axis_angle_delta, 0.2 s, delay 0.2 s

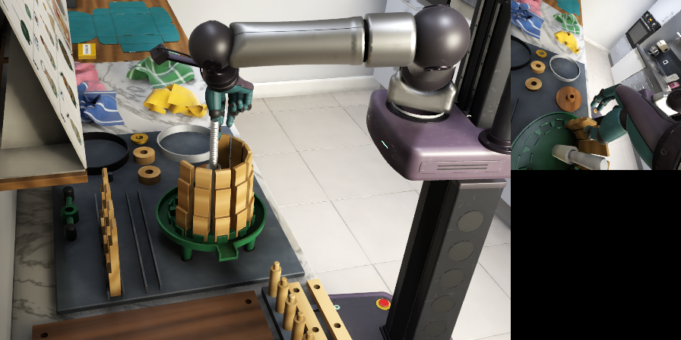R 507 111 222, -3 0 -100, -36 -93 1, 39, tips 15 20 124, 25 74 125, 6 73 125, -9 40 65, -21 39 58. Base. Camera 630 1134 791, -16 -83 -54, -99 14 7

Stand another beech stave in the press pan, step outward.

position: 6.4 -0.3 -2.2; rotation: 0.00 -0.01 1.00 41.7; thumb: 0.0 0.0 0.0; index: 0.0 0.0 0.0; middle: 0.0 0.0 0.0; ring: 0.0 0.0 0.0; little: 0.0 0.0 0.1
